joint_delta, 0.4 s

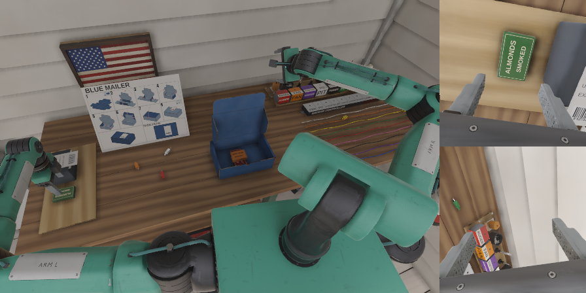R joints 114 41 -100 99 61 -60 -29, 751 -179 367, 83 9 -56, 55 9 83, 100. L joints 77 88 -80 81 90 -86 93, 473 714 98, 1 0 -100, 99 17 1, 70. Torso joints 633. Base. Camera -65 179 893, 63 -10 -77, -13 -99 2

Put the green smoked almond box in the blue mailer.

R500501500501500500500500 L436480470444519594461500 B500500500
